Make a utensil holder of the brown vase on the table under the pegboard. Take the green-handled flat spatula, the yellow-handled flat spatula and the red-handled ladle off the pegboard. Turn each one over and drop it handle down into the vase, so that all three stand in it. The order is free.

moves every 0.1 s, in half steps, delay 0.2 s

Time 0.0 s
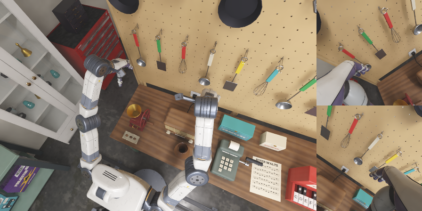C564 R538673334500600500541500591096t515488623i521606624m504606625r487607622l472604602e525691265 L443672381500600500459500409096t515512623i521394624m504394625r487393622l472396602e395687325

hold
R500498500 L500498500
R500490500e500490500 L500490500e500490500
R500480500e501482499 L500480500e499480501
R500472500e503472500 L500470500e497472503
R500464500e503464500 L500464500e499464501
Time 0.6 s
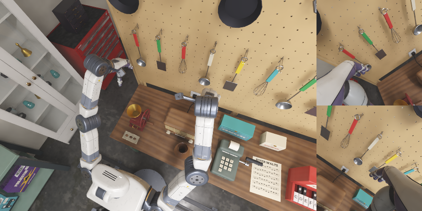C564 R538671334500600500541500591096t515488623i521606624m504606625r487607622l472604602e525689265 L443670381500600500459500409096t515512623i521394624m504394625r487393622l472396602e395685325

R500456500e497456500 L500456500e503456497
R500448500e487448501 L500448500e520448483
R499446499e483446503 L500444500e531446474
R499448499e486448503 L501448499e527448479
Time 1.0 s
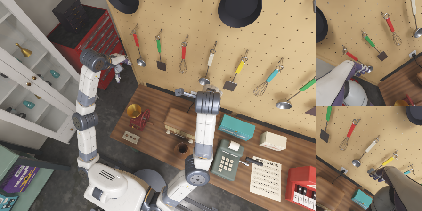C564 R538662334500600500542500591096t515488623i521606624m504606625r487607622l472604602e524680265 L443661382500600500459500409096t515512623i521394624m504394625r487393622l472396602e397677324

R501454499e496454501 L500454500e511454491
R501456501e499456501 L500456500e504456496
R500460503e503460500 L500458503e494458506
R499458501e503458500 L501458501e496458504
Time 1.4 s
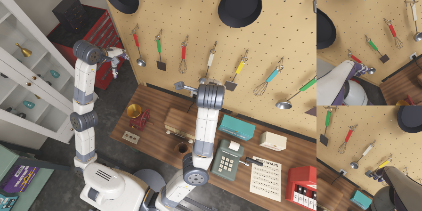C564 R538652334500600500541500591096t515488623i521606624m504606625r487607622l472604602e522670266 L443651381500600500459500409096t515512623i521394624m504394625r487393622l472396602e400667321

R500454500e500456500 L499456501e504456496
R501456499e500456500 L500456500e500456500
R501458499e504458499 L500458497e489458509
R500458500e500456500 L500456500e500456500
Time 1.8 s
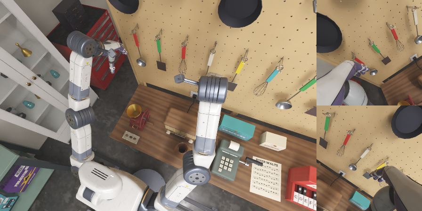C564 R538643334500600500541500591096t515488623i521606624m504606625r487607622l472604602e522661266 L443642381500600500459500409096t515512623i521394624m504394625r487393622l472396602e400658321

R499458501e501458499 L499458501e500458500
R499458501e503458500 L501458501e496458504
R501458499e503458500 L500458500e496458504
R500454500e497454500 L500454500e508454494
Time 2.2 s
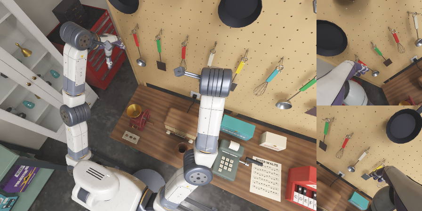C564 R538634334500600500541500591096t515488623i521606624m504606625r487607622l472604602e522653265 L443633381500600500459500409096t515512623i521394624m504394625r487393622l472396602e399649322

R500454500e497454500 L501454499e508454494
R500456500e500456500 L501456499e499456501
R500458500e503458500 L500458500e494458503
R500456500e500458500 L499458501e501456499
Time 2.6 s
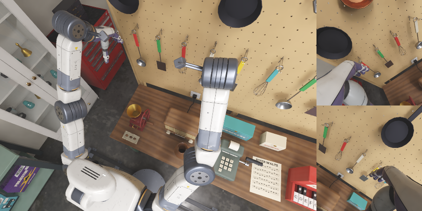C564 R538625334500600500541500591096t515488623i521606624m504606625r487607622l472604602e522643266 L444624381500600500459500409096t515512623i521394624m504394625r487393622l472396602e400640321

R500458500e504458499 L499458501e494458506
R500458500e503458500 L500458500e496458504
R500458500e503458500 L500458500e496458504
R500458500e500458500 L501456499e500456500
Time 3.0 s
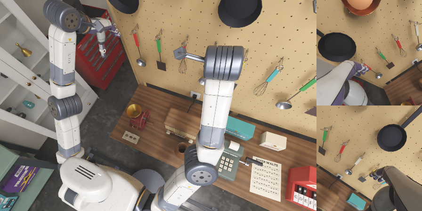C564 R538616334500600500541500591096t515488623i521606624m504606625r487607622l472604602e522635265 L443616381500600500459500409096t515512623i521394624m504394625r487393622l472396602e399631322

R500462500e507460499 L500460500e487460510
R500468500e518468496 L500468500e469466526
R500478500e518476496 L500478503e472476523
R500488503e510486499 L500488503e487486510
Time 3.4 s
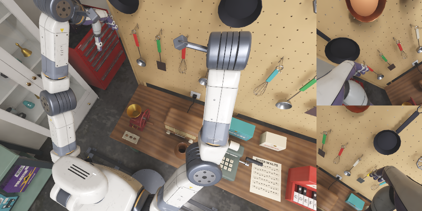C564 R538608334500600500542500591096t515488623i521606624m504606625r487607622l472604602e524627265 L444607381500600500459500409096t515512623i521394624m504394625r487393622l472396602e396623324

Le500496500
hold
hold
R500498497
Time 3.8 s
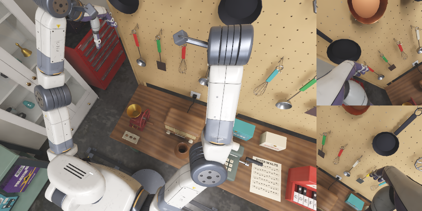C564 R538607334500600500541500591096t515488623i521606624m504606625r487607622l472604602e525625265 L443606382500600500459500409096t515512623i521394624m504394625r487393622l472396602e395621325

L499498499
Rt500504501i500496501m500495500r500495500l500497502
R503506503t500511501i500488501m500488500r500488500l500491505
R509516506t500511501i500486501m500488500r500488500
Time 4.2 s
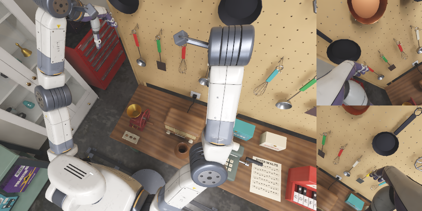C564 R538607334500600500541500591096t515489623i521604625m504605625r487605622l472604603e525625265 L443606381500600500459500409096t515512623i521394624m504394625r487393622l472396602e395621325

R520534511506504503500t500512500i500489500m500488500r500488500l501491504e544526481
R528552514511508506500t500512500i500489500m500488500r500488500l501490503
R541568515523516508500t500512500i500489500m500488500r500488500l500490502
R545576517531524511500t500512500i500489500m500488500r500488500l500488501
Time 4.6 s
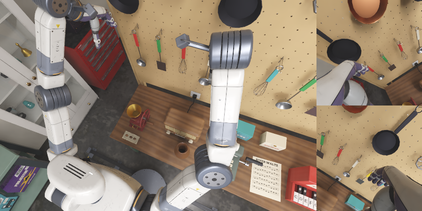C564 R540613336499600504544497590068t515505624i521587626m504588625r488588622l473591609e533630262 L443606382500600500459500409096t515512623i521394624m504394625r487393622l472396602e395621325

R544578515538530515500t500509500i500497500m500498500r500495500l500495500
R538574515542532517500t500501500i500497500m500497500r500497500
R535572515545534517500t500499500m500499500r500498500l500498500
R533570515545532517500t501514498i500490499m500494499
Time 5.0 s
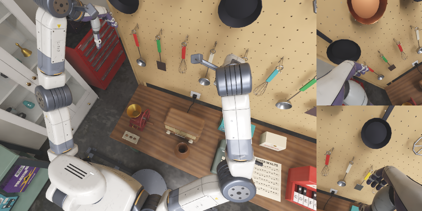C564 R549629340493595530562481576048t515516625i521579626m504580625r488578622l473581609e552648251 L444606381500600500459500409096t515512623i521394624m504394625r487393622l472396602e395621325

R534574517544532518500t500503500i500499500m500498500r500499500
R534572517544532518500i500501500
R535574518544534518500
R535576521545534517500
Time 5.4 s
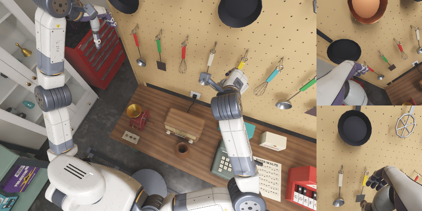C564 R556643345493580560580469551040t515520624i521575626m504576625r488577622l473579609e561664240 L443606381500600500459500409096t515512623i521394624m504394625r487393622l472396602e395621325

R535576521545534517500
R534574523544534518500
R533574524544534518500
R530570524542532517500
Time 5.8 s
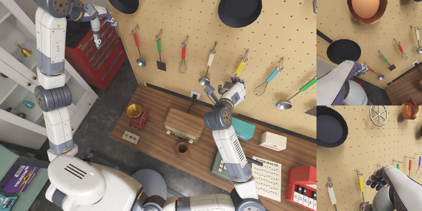C564 R564657350502557582593468520043t515518624i521576626m504576625r488577622l473579609e564676235 L444606381500600500459500409096t515512623i521394624m504394625r487393622l472396602e395621325

R524556518534524511500
R516532513521516507500
R511518508514510506500e499504510
R509516506511508506500e499498507
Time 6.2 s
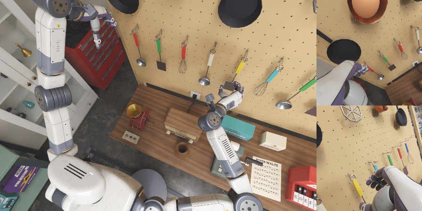C564 R570668354514537592596474496043t515518624i521576626m504576625r488577622l473579609e565683236 L444606382500600500459500409096t515512623i521394624m504394625r487393622l472396602e395621325

R509516506511508503500e499498507
R500520511510508504500e497474508
R500520514511508506500e494440506
R507518510511508506500e487410504
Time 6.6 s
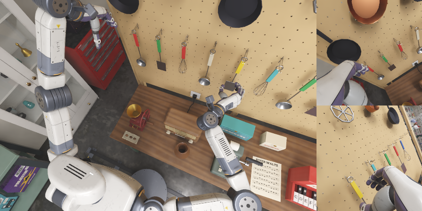C564 R571672356518530594597478489043t515518624i521576626m504576625r488577622l473579609e564681238 L443606381500600500459500409096t515512623i521394624m504394625r487393622l472396602e395621325

R507524510511510506500e480398509
R514524506513512504500e472396517
R518524504513512504500e470418527
R520522506514512506500e473442533
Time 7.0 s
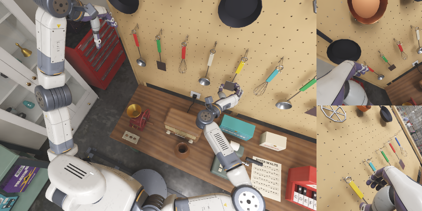C564 R572675358523521595596482481043t515518624i521576626m504576625r488577622l473579609e560662240 L443606381500600500459500409096t515512623i521394624m504394625r487393622l472396602e395621325

R514526508513512507500e477464537
R516528513513512507500e480478542
R526546525520518508500e478494568
R537566539528522511500e476518592
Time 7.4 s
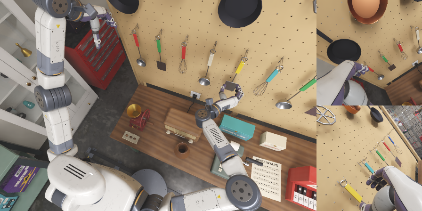C564 R576680359530513594595489471043t515518624i521576626m504576625r488577622l473579609e556653247 L444606381500600500459500409096t515512623i521394624m504394625r487393622l472396602e395621325

R537568548524518510500e479532586
R537554548514510506500e483534568
R528530537
R517514523
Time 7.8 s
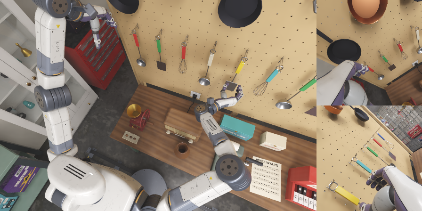C564 R584691368540500591591500460043t515518624i521576626m504576625r488577622l473579609e551658264 L443606382500600500459500409096t515512623i521394624m504394625r487393622l472396602e395621325

R506502508500502500500
hold
hold
hold
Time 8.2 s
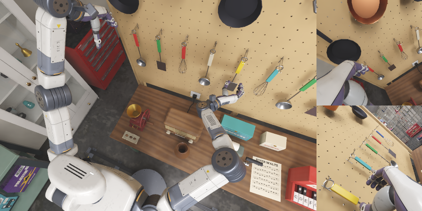C564 R587693371542500591591500458043t515518624i521576626m504576625r488577622l473579609e550660267 L443606381500600500459500409096t515512623i521394624m504394625r487393622l472396602e395621325

hold
hold
R503500506t500505500i500495500m500495500r500495500l500496500
R506500514
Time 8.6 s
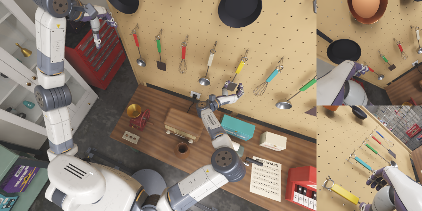C564 R586693372542500591591500458043t515518624i521576626m504576625r488577622l473579609e550660267 L443606382500600500459500409096t515512623i521394624m504394625r487393622l472396602e395621325

R511500528t500501500i500499500m500498500r500496500l500495500
R517500542t500505499i500497499m500499499r500498500
R523502557499500501500t500500499i500499500m500499500
R526502565t500505499i500496500m500498500
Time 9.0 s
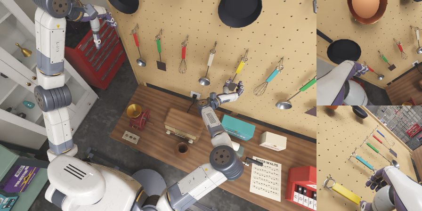C564 R589693377542500591591500458035t515522624i521572625m504572625r488571622l473573609e549662271 L443606381500600500459500409096t515512623i521394624m504394625r487393622l472396602e395621325

R526502562t501510498i500494499m500497499
R521500549t501514497i500492498m500496499
R514498531t500496501i500503500m500500501
R510498518m500502501
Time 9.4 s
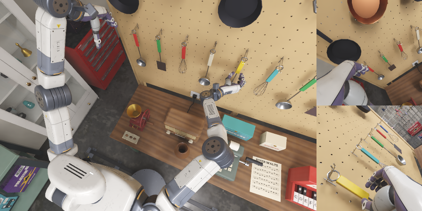C564 R594693389542500591591500458019t516532622i521565624m504569624r488571622l473573609e543668281 L443606382500600500459500409096t515512623i521394624m504394625r487393622l472396602e395621325

Rt499490502
hold
hold
Rt500505500i500497500m500495500r500495500l500496500
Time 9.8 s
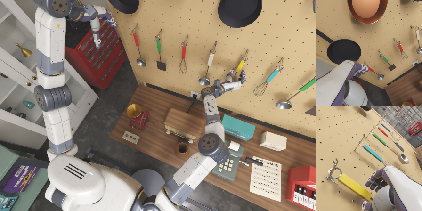C564 R595693391542500591591500458032t515523624i521570625m504571625r488571622l473573609e542670283 L443606381500600500459500409096t515512623i521394624m504394625r487393622l472396602e395621325

Rt500505500
Ri500496500m500495500r500495500l500495500
Rt500504500i500497500m500495500r500495500l500495500
Ri500496500m500495500r500495500l500495500
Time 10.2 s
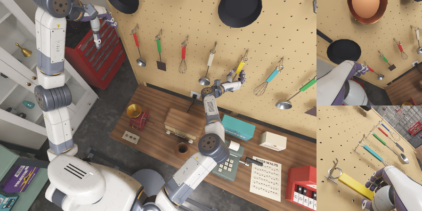C564 R595693391542500591591500458024t515528624i521567625m504566625r488566622l473569609e542669283 L443606381500600500459500409096t515512623i521394624m504394625r487393622l472396602e395621325

Rt500504500i500496500m500495500r500494500l500494500
R500496500t500499500i500496500m500500499r500494500l500494500
R501488501i500496500m500501499r500494500l500494500
R500484500t500506499i500499500m500497499r500498500l500498500
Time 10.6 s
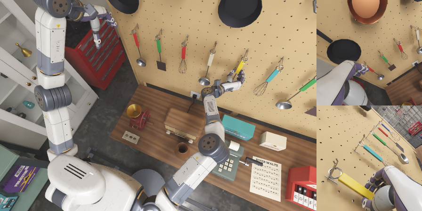C564 R595693391542500591591500458020t515528625i521563625m504563626r488559622l472561610e542669283 L443606381500600500459500409096t515512623i521394624m504394625r487393622l472396602e395621325

R497486497t501514497i500498499m500495499
R499492496t502519495i500495498m500494499
R500496497t502518494i500492497m500493497
Ri499490497m500492497r500499499l500499500
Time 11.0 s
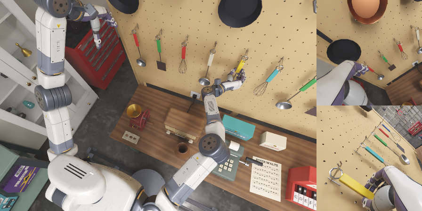C564 R595691391542500591591500458017t515531624i521564625m504563626r488557622l472559610e542668283 L443606381500600500459500409096t515512623i521394624m504394625r487393622l472396602e395621325

Rt501516495m501491497
hold
R499500499i500490497
R496498490
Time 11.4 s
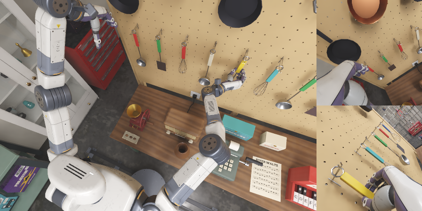C564 R595691391542500591591500458017t515531624i520563625m504563626r487556621l472558610e542668282 L444606381500600500459500409096t515512623i521394624m504394625r487393622l472396602e395621325

R490496479
R481496459
R474498444501498499500e524466453
R469502432501498501500
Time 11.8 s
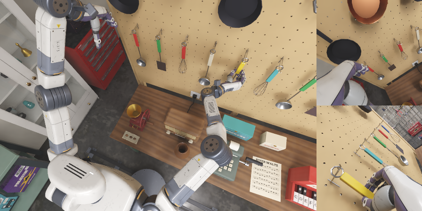C564 R593690387542500591591500458017t515531624i521563625m504563626r487556621l472558610e544665279 L443606382500600500459500409096t515512623i521394624m504394625r487393622l472396602e395621325

R463506427503498506500
R450516422509498523500
R440526424514498540500
R439530434521496555500
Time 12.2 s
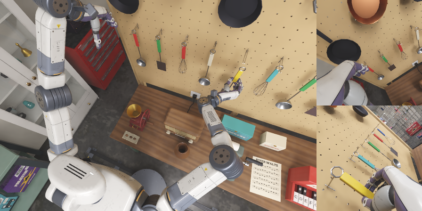C564 R585692372541501591591507459017t515531624i521563625m504563626r487556621l472558610e551660266 L444606381500600500459500409096t515512623i521394624m504394625r487393622l472396602e395621325

R446530444526496565500e531506432
R452528452526496571500e527510436
R453528456524496569500e527516433
R453528456523496571500e525522429
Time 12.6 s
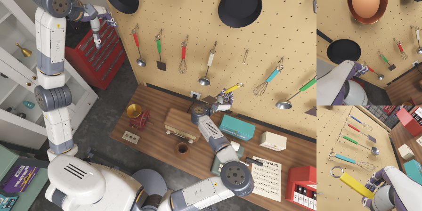C564 R574698360538503593580550466017t515531624i521563625m504563626r487556621l472558610e557661252 L443606381500600500459500409096t515512623i521394624m504394625r487393622l472396602e395621325

R453530456523496571500e524526428
R453528456523496571500e521530428
R453530456521496572500t502516495m500491496e517530426
R452532458521496572500
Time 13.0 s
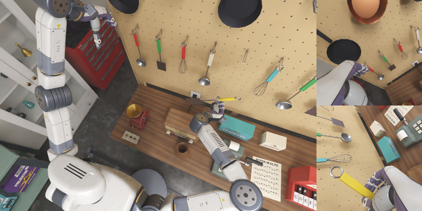C564 R564704351534505594546586479017t515531624i521563625m504563626r487556621l472558610e562666239 L444606381500600500459500409096t515512623i521394624m504394625r487393622l472396602e395621325

R452532458521498572500
R453532459519498572500
R453532459517498573500
R453532459517500573500
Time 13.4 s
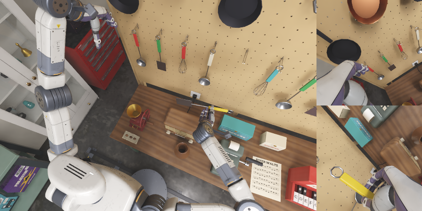C564 R554711342530508595498600493017t515531624i521563625m504562626r488556621l472558610e564674224 L443606381500600500459500409096t515512623i521394624m504394625r487393622l472396602e395621325

R452534458517500573500
R453532459517500573500
R453534459517500573500
R455534461514502571500
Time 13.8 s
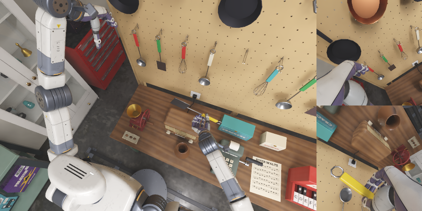C564 R544718334525511596449586504017t515531624i521563625m504562626r488556621l472558610e563682210 L443606381500600500459500409096t515512623i521394624m504394625r487393622l472396602e395621325

R457532463513502566500
R466526472510502555500
R476520479507502541500
R482516484506500531500
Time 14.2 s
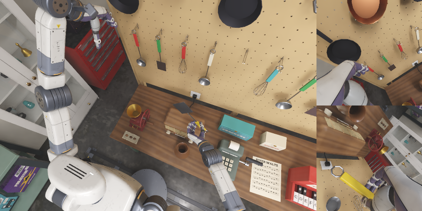C564 R536724326522513597416554512017t516531624i521563625m504562626r488556621l472558610e560687199 L443606381500600500459500409096t515512623i521394624m504394625r487393622l472396602e395621325

R483514486506500528500
R483514486506502528500
R480516483504502527500
R479518482503500525500
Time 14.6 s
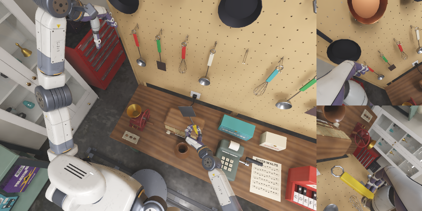C564 R532727323520513597407534514017t516531624i521563625m504562626r488556621l472558610e559688196 L443606381500600500459500409096t515512623i521394624m504394625r487393622l472396602e395621325

R477520480503500525500
R477520480506502525500
R474520480506502525500
R472526477504502524500t500516495m500491496
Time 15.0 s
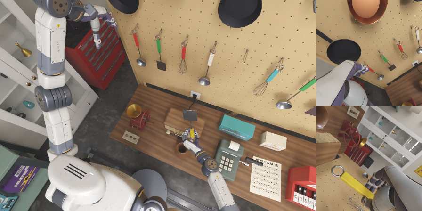C564 R527732319518515597403516516017t516531624i521563625m504562626r488556621l472558610e558689194 L443606381500600500459500409096t515512623i521394624m504394625r487393622l472396602e395621325

R460548469504500521500
R455566463501500516500
R463572472501502507500
R477568486
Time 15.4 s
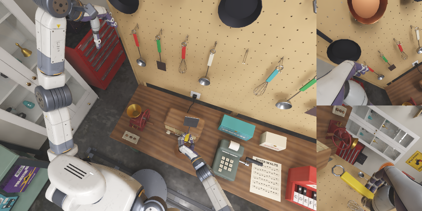C564 R520741313517515597401501517017t516531624i521563625m504562625r488556621l472558610e559690195 L443606381500600500459500409096t515512623i521394624m504394625r487393622l472396602e395621325

R492552497500500500500
R499530501e504508521
R499512501t499516495m501491496e500506503
hold
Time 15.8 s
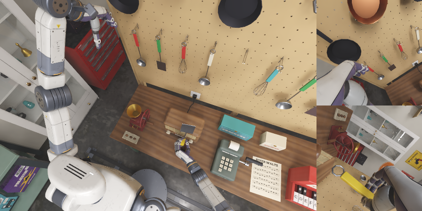C564 R517751311517515597401500517017t516531624i521563625m504562625r488556621l472558610e561691202 L444606382500600500459500409096t515512623i521394624m504394625r487393622l472396602e395621325

hold
R500498500
hold
R501506501
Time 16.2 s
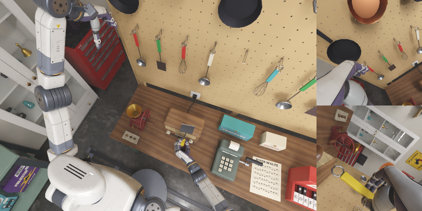C564 R517752311517515597401500517017t516531624i521563625m504562625r488556621l472558610e561692202 L443606381500600500459500409096t515512623i521394624m504394625r487393622l472396602e395621325

R503514500
R504532501
R504550501
R504566499500502500500e506530537
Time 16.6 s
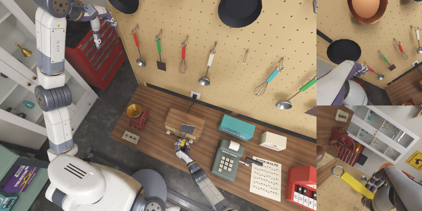C564 R517755311517515597401500517017t516531624i521563625m504562625r488556621l472558610e562693205 L443606381500600500459500409096t515512623i521394624m504394625r487393622l472396602e395621325

R503576497e504538535
R500580494t498516495i500491497e502544538
R499580496
R499576493
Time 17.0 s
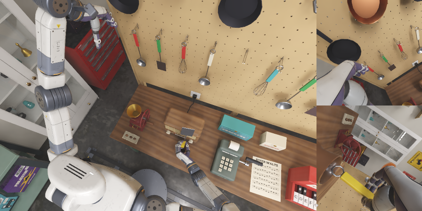C564 R518770311518515597402500518017t516531624i521563625m504562625r488556621l472558610e563700213 L444606381500600500459500409096t515512623i521394624m504394625r487393622l472396602e395621325

R499568496
R499552496
R499534499t499515496i499493498
R500518497t500507498i500497499m500496498
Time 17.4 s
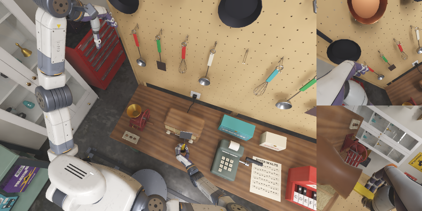C564 R517784310517515597402500518017t515530624i521562625m504562625r488556621l472558610e562708220 L444606381500600500459500409096t515512623i521394624m504394625r487393622l472396602e395621325

Rt500499500i500501500m500501500
Rt500498500i500503500m500503500r500503500l500503500
Rt500496500i500504500m500504500r500505500l500505500
Rt500494500i500507500m500507500r500510500l500513500
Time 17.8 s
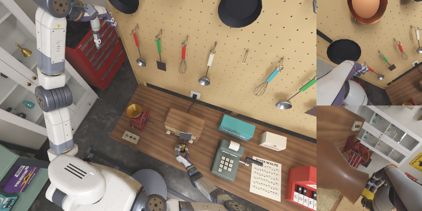C564 R517786309518515597402500518021t515528625i521564625m504564625r488557621l472559610e562710221 L443606381500600500459500409096t515512623i521394624m504394625r487393622l472396602e395621325

Rt500496500i500504500r500511500
Rm500503500r500509501l500508500
hold
hold
